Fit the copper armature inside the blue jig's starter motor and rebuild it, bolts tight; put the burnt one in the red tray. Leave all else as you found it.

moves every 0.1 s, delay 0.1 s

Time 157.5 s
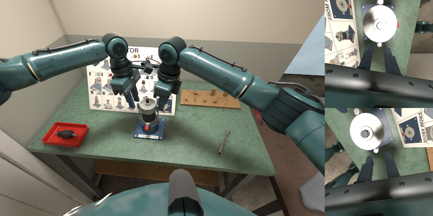C546 R500596350487599504530500595032e568555304 L474597354515599495470500405031e408544309 E506546

R498491501500486501500 L500491499500485499500
R497494501500487501500 L500494499500487499500
R498496501500491501500 L500496499500491500500
L500498500500495500500
R500500500500499500500
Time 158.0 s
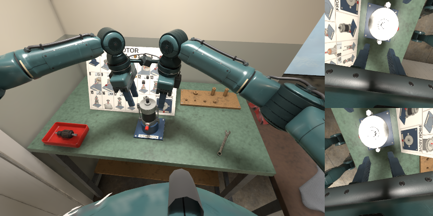C546 R499592350484599502511500599040e567553305 L474594353516599499489500401040e406542308 E506546

hold
hold
R497505500500496500479 L502503499500488501487
R494510501500492500475 L503506498500477501475
R495511501500494500500 L504508498500473500500
R498508500501497500500 L503508499500475500500e497501498
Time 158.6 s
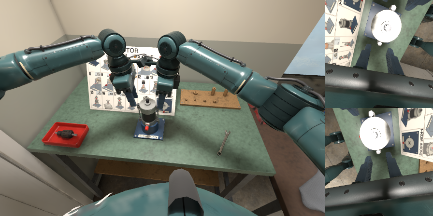C546 R498594351484599500504500600027e565554305 L475595353515599501507500400030e406543308 E506546

R499507500 L502509499500484500500e500500500
R500506500 L501509500
L500507499
R500501500500500500485 L500502500500500500485
hold
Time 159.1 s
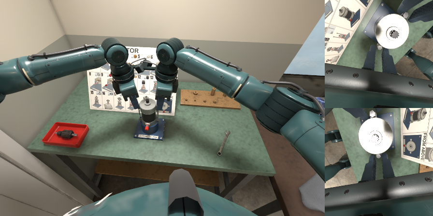C546 R497598351484599501502500600015e565555304 L476599352515599505531500405015e406544307 E506546

hold
hold
R500500500500502500500 L501500500500504500500
R500500499500514500500 L501500502500524500500
R500500498500527500500 L500500503500544500500
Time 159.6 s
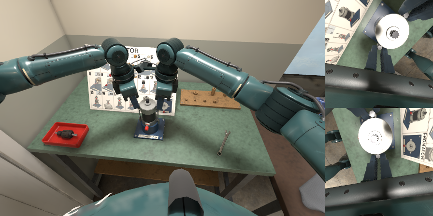C546 R497598351484599501503499600009e565555304 L476599352515599504529500404010e406544308 E506546

R499500498500532500500 L501500503499554500500
R499500499500528500510 L501499502499549500510
R500500500500501500506 L501500500500514499505e503497502
R501500501499472500500 L500500498500477499500
R501500502499458500500 L497500497500459500500
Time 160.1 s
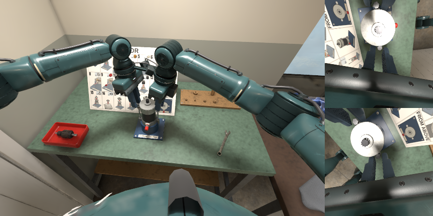C546 R497598350486599507539499592017e566557304 L476599354514599494462500408017e410544310 E506546

R501500503500456501500 L497500498500456500500
R501500503500456501500 L499500497500456500500
R500499502500462500494 L501500497500462500494
R500499500500495500500e500495501 L500500499500495500500e499497501
R500499498501531500495 L500500502500531500495
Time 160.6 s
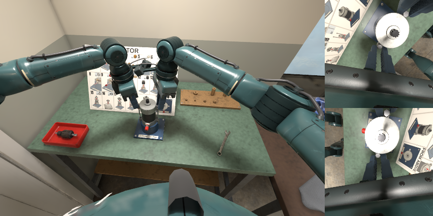C546 R498598351485599494464500593010e562554305 L475599352515599506536500407010e405545307 E506546

R500500497501548500495 L500500504500548500495
R499500496500551500500 L501500504500551500500
R498500496500551500500 L502500504500551500500
R498499497500544500510 L502500503499545500500e514498507
R499499499500508500500 L501500500500509500510
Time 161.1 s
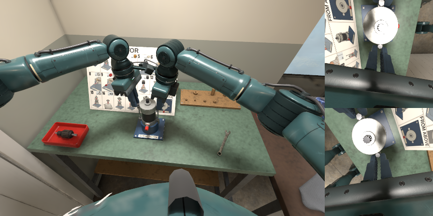C546 R498598350486599507540500591009e566557304 L475599354514599494460500408009e410544310 E506546

R501500502500470500500 L500500497500470500506
R501501504500453500500 L499500496500452500500
R500500504499449501500e493489503 L499500496500449500500e487498493
R500500503499449501500e489488504 L500500497500449500500e490497495
R500500503500456500490 L500500497500455500494
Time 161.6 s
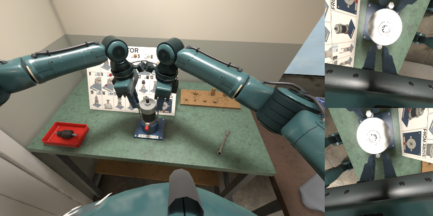C546 R498598351484599500499500600019e565555305 L475599353516599500501500400015e407544308 E506546

R500500500501491500500 L500500499500491500500
R501500498501529500485 L499500502500529500495
R501500497500548500500 L500500504500548500495
R500500496500551499500 L500500504500551500500e512498507
R499500496500551499500 L501500504500552500500e513497507
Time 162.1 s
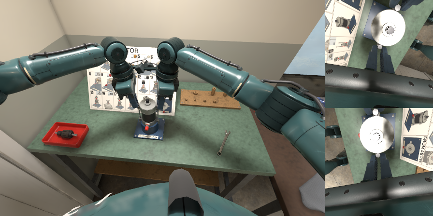C546 R498598351484599501503500600009e565555304 L475599353516599499497500400009e407545308 E506546

R498500497500544500500 L502500503500544500510e515498508
R499500499500509501510 L500500501500508500500
R501500502500471501506 L499500498500470500500
R501500503499452500500 L498501496500453500500
R500500504499449500500 L499500496501449500500e488499494
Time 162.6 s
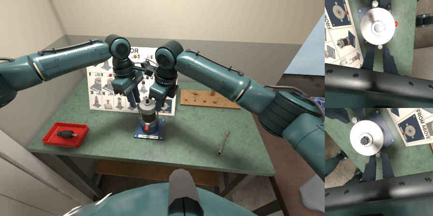C546 R498598350485599505528500596015e566556304 L475599354515599495473499404019e408545309 E506546

R499500504500449501500 L500500497501448500500e490497495
R500500503500456501494 L501500497500456500490
R500500500500491500500e499495501 L501500499499492500500
R501500498501529499495 L500500502499529500486
R500500496501547499495 L500500504500547500500
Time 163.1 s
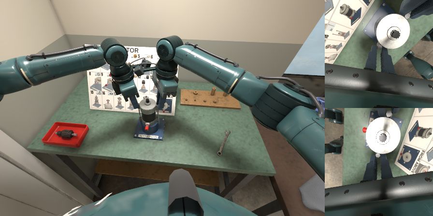C546 R498598351485599495468500595010e562553305 L475599352515599505532500405010e406544307 E506546

R500500496500551500495 L501500504500551500500
R499500497500552500500 L501500504500552500500e513497507
R498500497500545500510 L502500503500545499500
R499500499500508500500 L500500500500509500510
R501500502500470500500 L499500497500470500506
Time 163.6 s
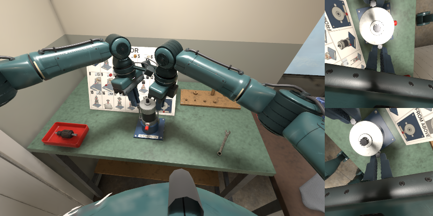C546 R497598349487599509555500583018e566557304 L475599354513599491445500417009e411543310 E506546

R501500504500452501500 L498500496500452500500
R500500504499449501500 L499500496500449500500e487499493
R500500503499449500500 L500500497501449500500e489497494
R500500503500456500490 L501500497501455500494
R500500500500491500500 L500500499500491500500
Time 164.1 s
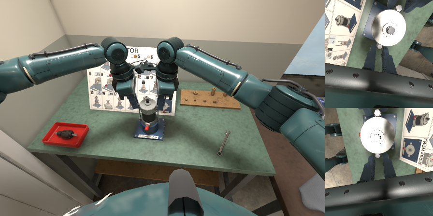C546 R498598351485599495472500596019e562553305 L475599352515599505528500404011e405544307 E506546

R501500498501529500483 L500500503499529500495
R501500497501548500500e515506498 L500500504499548500495
R500500496500551500500 L501500504500551500500e512498507
R499500496500551500500 L502500503500552500500e513497507
R499500497500545500500 L502500502500545500510
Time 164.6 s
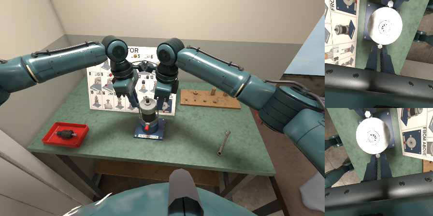C546 R498598350485599504522500598009e566555304 L475599354515599496479500402009e408544309 E506546

R500500499500509500510 L501500500500509500500
R501500502499470500506 L499500498500470500504
R501500503499452500500 L498500496500452500500e486499493
R500500503500449500500 L499500496500449500500e487498493
R500500504500449501500 L500500497501449500500e491499495
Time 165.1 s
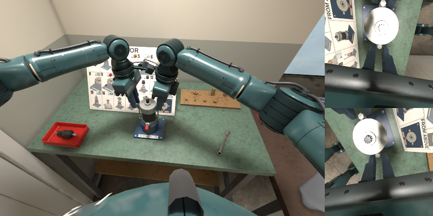C546 R498598350485599503518500598015e566555305 L475599353515599497482500402015e408543309 E506546

R500499504500456501494 L501501497500455500493
R500500501500489500500 L500501499500489500500
R500500498501526499495 L500500502500526500495
R500500497501543500495 L500500504499543500495
R499500496500547500500 L501500504499547500495e509498505
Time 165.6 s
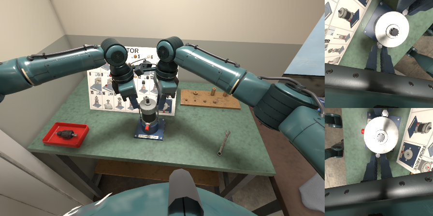C546 R498598351485599497481500598009e564553305 L475599353515599503519500402009e406544308 E506546

R499500496500547500500 L501500503500547499500e512498507
R498500497500543500500 L502500503500543499500
R499500498500527500500 L502500501500527500500
L501500500500510500500
hold
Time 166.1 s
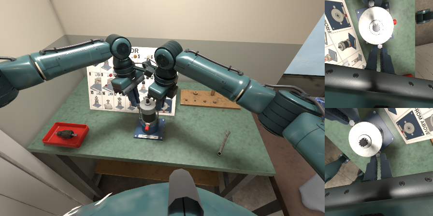C546 R498598349487599509554500584009e567557304 L475599354513599491446500416009e411544310 E506546

hold
R500500501500481501510 L500500498500481500510
R501500502500461501506e500493502 L500500496500461500506e487498495
R501500503500454500500 L499500496500453500500
R501500503500454500500 L499499497500453500500
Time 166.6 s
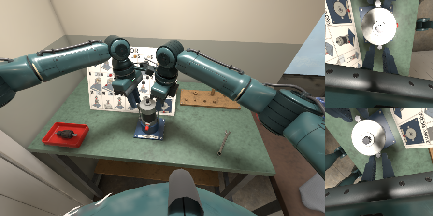C546 R498598350484599504521500598015e566555305 L475599353515599497479500402015e408543309 E506546

R500500503499453500500 L500500497500454500500
R500500503500460500494 L500500498500460500494
R500500501500494500500 L500500500500494500500
R501500498500530500495e511503499 L500500502500530500495e504498502
R500500496501548500495 L500500504500548500495
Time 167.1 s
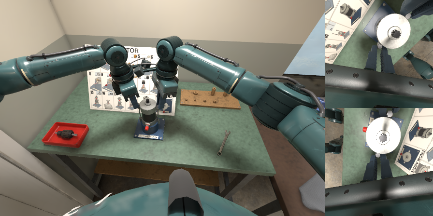C546 R498598351485599495468500595010e562553305 L475599352515599505532500405010e406544307 E506546

R500500496501551500495 L501500504500551500495
R499500496500552500500 L502500503500552500500
R498500497500544500510 L502500502500544500510e515498508
R499500499500509500500 L501500500500509500500
R501500502499471500506 L500500498500471500505
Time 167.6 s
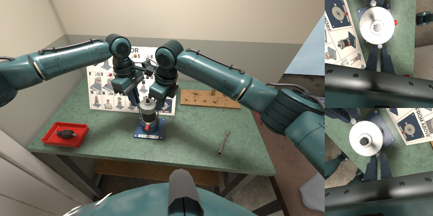C546 R498598349487599509553499585009e567556304 L475599354513599492447500415009e411543310 E506546

R502500504499452500500 L498501496500452500500
R500500504500449501500 L499500496500449500500e485498492
R500500503500448501500 L500500497500448500500e490496495
R500499503500455500493 L501500497500455500494
R500500501500491500500 L500500499500491500500
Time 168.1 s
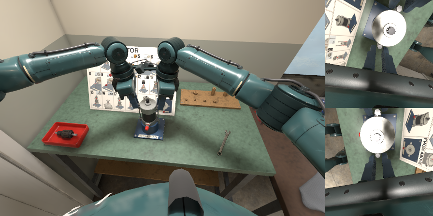C546 R498598351484599497480500598015e564553305 L475599353515599503520500402014e406543308 E506546

R500500498500530500495e510502499 L499500502500530500495
R500500496501548500495 L500500504500548500495
R499500496501551500500 L501500504499551499495
R498500496500551500500 L502500503499551499495
R498500497500544500510 L503500503500544500500e514497507
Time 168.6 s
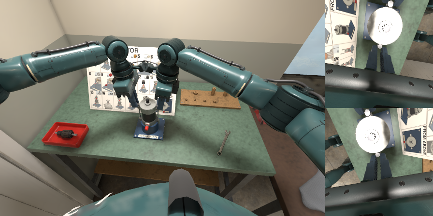C546 R498598350485599504522499598009e567554304 L475599354515599496478500402009e408544309 E506546

R499500500500509500500 L502500500500509500510
R500500502499471500506 L500500497501471500506
R501500503499452500500 L498500496501452500500
R500500504500449501500 L499500496500449500500
R500500504500448501500 L500500497500449500500e492497496
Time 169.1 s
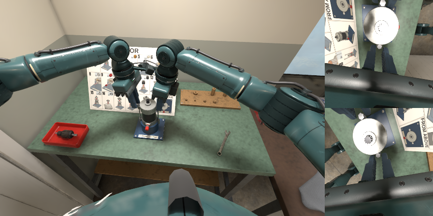C546 R498598350485599503518500598015e566555305 L475600353515599497482500402015e408544309 E506546

R500500503500455500494 L501500498500455500494
R500500500500491500500 L500500500500491500500
R500500498500530500495e511504498 L500500502500530500495
R500500497501548500495 L500500503499548500495
R500500497501551500500 L501500504499551499495
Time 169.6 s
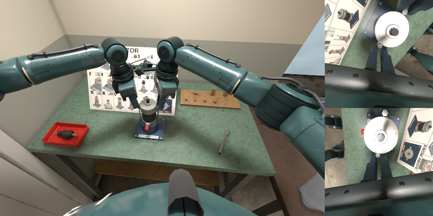C546 R498598351484599499494500600009e566554305 L475599353515599501506500400009e407543308 E506546

R499500496500551500500 L502500503500551499500e513498507
R499500497500544500510 L502500503500544500510
R499500499500509500500 L501500500500508500500
R501500501499471500500 L500500497501470500505
R501500504499452500500 L498500496501453500500
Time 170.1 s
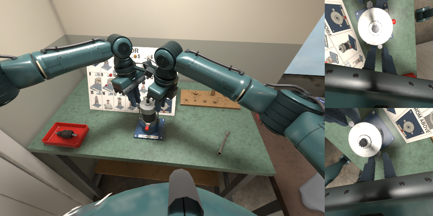C546 R498598349487599509551499586019e567556304 L476599354513599491449499414018e411543310 E506546

R500500504499448501500e493490503 L499500496500449500500e487497494
R500500504500449501500 L500500497500449500500
R500500503500456500490 L500500497500456500494
R500500500500491500500 L500500499500491500500
R500500498501530500482 L499500502499529500495
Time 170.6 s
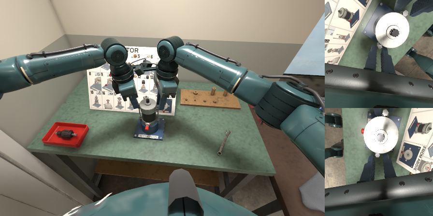C546 R498598351485599494465500594018e562552305 L475599352515599506535500406011e405543307 E506546

R501500497501548500500 L500500504499547500495
R501500496500551499500e511505498 L500500504500552500495e512498505
R500500497500551499500e506503498 L501500503500552500500e514497508
R499500497500545500500 L501500503500544500510
R500500499500510500510 L500500500500509500500
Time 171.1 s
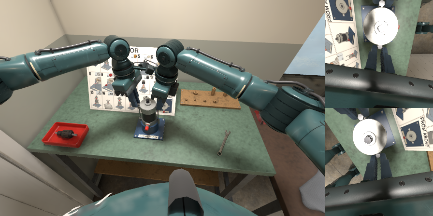C546 R498598350486599507539499592009e567555304 L475599354514599493460500408010e410543310 E506546

R501500502499471500506 L499500497500471500504
R501500503499452500500 L498500496501452500500e487498494
R500500504500449501500 L499500496500449500500e488498494
R500500503500449501500 L500500497500449500500e491499495
R500500503500456500493 L501500497500455500494
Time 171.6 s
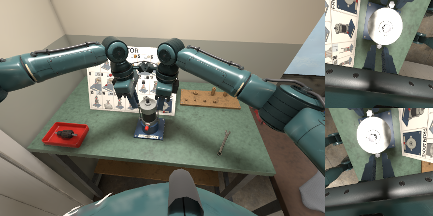C546 R498598351484599500499500600015e566553305 L475599353516599500501500400014e407543308 E506546

R500500501500491500500 L500500499500491500500
R499500498500529500495 L500500502500530500495
R499500496501548500495 L501500504499548500495
R495500495501552501500e511505498 L503500504499551499500e512498507
R493500496501552501500 L504500503500552499500e514496508
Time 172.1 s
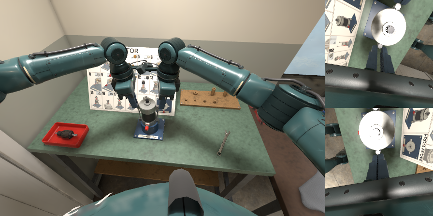C546 R499598351486599500502500600000e566554305 L474600353515599499498500400009e407544308 E506546

R494500498501538501500 L504500502500539499500
R494500500500517502500 L503500500500518499500
hold
hold
R499500500500500500500 L499500500500500500500
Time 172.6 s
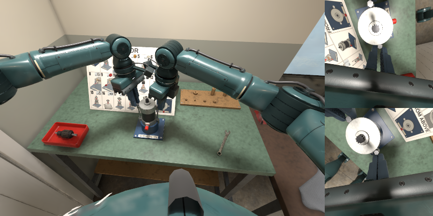C546 R499598349488599508553500585000e567555305 L475599355512599492447500415009e411542311 E506546

hold
R499500501
hold
hold
R500500500500500501509 L498500501500500500510
R501500500500500501516 L498500501500500500507
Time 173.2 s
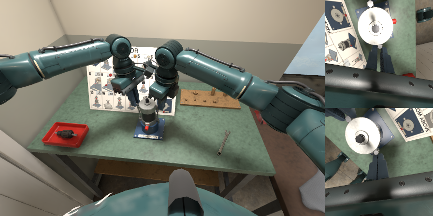C546 R499598349489599507552500585000e567554304 L475599355513599492447500415009e411542311 E506546

R502500500 L497500501
R502499500501500500514 L498499500500500500511
R502494500501498500500 L498494499500498500500
R501489501500495500508 L499489499500494500517
R499489501500487501500 L500489499500486500500
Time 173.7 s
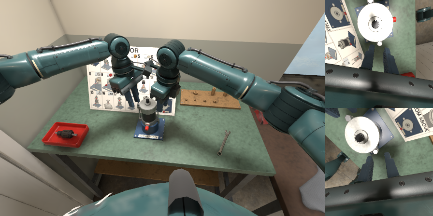C546 R500596349488599508550500586031e569553304 L474598354513599492450500414030e410541310 E506546

R498493501500479501507 L501493498500479500507
R498495502500477501500 L501496498500477500500
R498496502500479501500 L500496499500479499500
R499497501500485501500 L500497499500485499500
R499498501500490501500 L500499499500490500500
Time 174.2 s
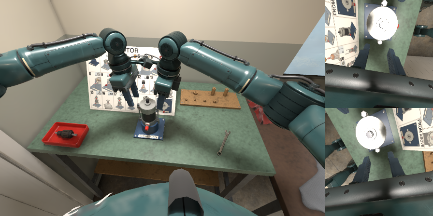C546 R499593350484599503517500599040e568552305 L474594354516599498483500401040e407541308 E506546

hold
hold
hold
R499503501500488500488 L502502499500488500487
R497506501500476500476 L504505498500476500475e498499499
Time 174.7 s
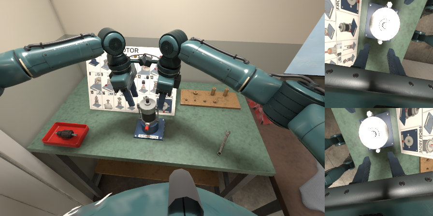C546 R499592350484599501509500600040e567551305 L474594354515599499492500400040e406541308 E506546

R496507501500472500500 L504507498500472500500e498499499
R497507502500474500500 L503508498500474500500e497501498
R498509502500484500500 L502509498500484500500
R499509500 L501509499
R500507499 L501507500
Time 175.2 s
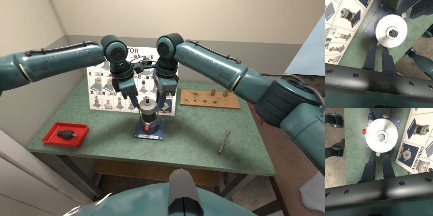C546 R497596351485599495469500595016e563551306 L476598353515599505531500405015e406542308 E506546

R500506500500500499484 L500503501500500500485
L500500500
hold
R500499500 L500499500
R500499500500504500500 L500499500500504500500
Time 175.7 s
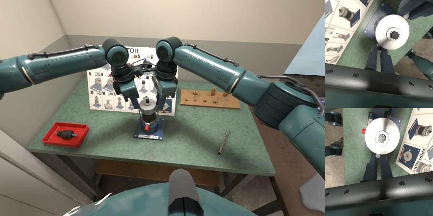C546 R497598351485599495469500595010e562552305 L476600352515599505532500405009e406543308 E506546

R500499499500523500500 L500499502500524500500
R500499498501545500500 L500499502499545500500
R499499497501555500500e512505498 L501499502499554500500
R499499498500549500510 L501499502500549499510
R500499500500510500505 L500499500500510499505e501497501
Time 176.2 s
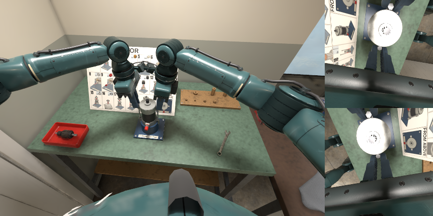C546 R497598350485599505531499595009e567554304 L476600354514599495469499405010e410543310 E506546

R501500501500468500500 L499500498500468500500
R500500503499448501500 L499500497501448501500
R500500503499448501500 L500500497501448500500
R500500502500467500500 L500500498500467500500
R500500500500492500485 L500500500500492500485
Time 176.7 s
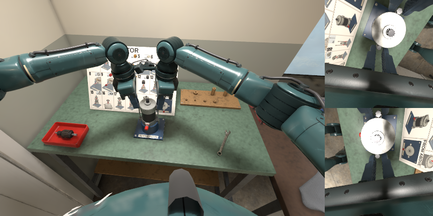C546 R497598351485599496473500596015e563552305 L476599352515599504527500404014e406543308 E506546

R500500499500521500500 L500500502500522500500e503498502
R500500498501544500500e513504498 L501500503499545500500
R500500497501555499500 L501500503499554500500
R500500498500553500500 L501500502500552499500
R499500499500533500500 L501500501500534499500
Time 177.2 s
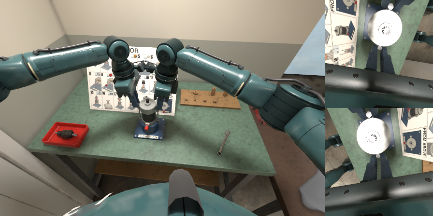C546 R497598350485599504522499598010e566554305 L476599354515599496478499402009e409542310 E506546

R500500500500512500500
hold
hold
R500500500500500500510 L500500500500501500510
R500500500500500500506 L500500500500501500505
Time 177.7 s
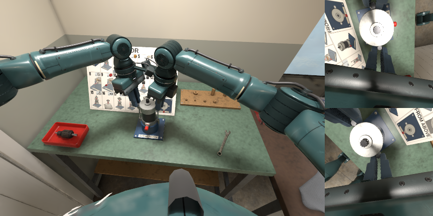C546 R497598350486599508550500587009e567555304 L476599354514599492451500413010e411543311 E506546

R500500499
R500500499
R500500500500496500500 L499500500500498500500
R501500501500477500500 L499500500500490500500
R501500503500456500500 L499500499500483500500
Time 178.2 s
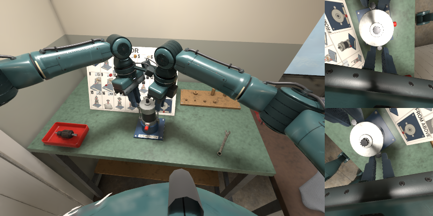C546 R497598350486599508548500588015e567555304 L476599354514599492451500413015e411543311 E506546

R500500503500446500500 L500500499500479500500
R499500502499448501500 L500500499500480500500e495496498
R500500501499467501500 L500500499500487500500
R500500501500488500485 L500500500500495500485
R500500500501498500500
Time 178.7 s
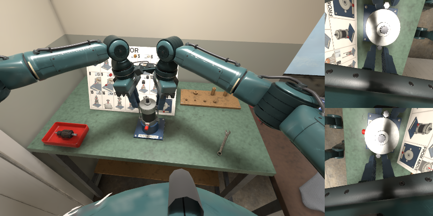C546 R498597351485599495470500596015e563552305 L476599354516599496481499402015e409542309 E506546

R500500500
hold
R500500500500504500500 L500500500500504500500
R500500499500524500500e508501499 L500500501500519500500
R500500498500541499500 L500500502500532500500
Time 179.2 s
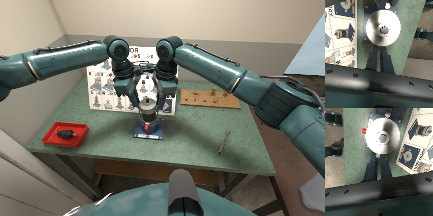C546 R497597351484599496474500597009e564552305 L476599354515599495476499403009e409542310 E506546

R500500498500531500500 L501500501501525500500
R500500499499513500500
hold
hold
R500500499500523500500
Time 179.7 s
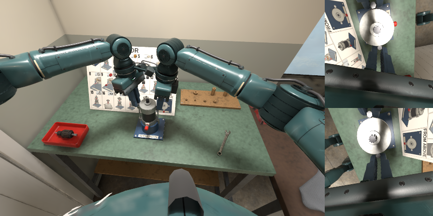C546 R498598350484599502510500599010e566553305 L476599354513599492451500413009e411542311 E506546

R499500498500543500500
R499500498500532500500
R500500499500512500500
hold
hold
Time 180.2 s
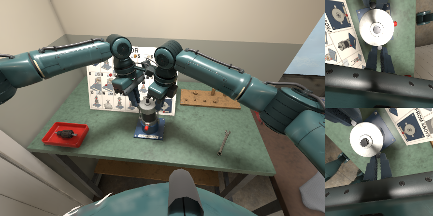C546 R497598350486599508550500587009e567555304 L476599354513599492451500413009e411542310 E506546

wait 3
R501500499
hold
Re501496501
hold
hold
R501500500499500499510 L500500500499501500510
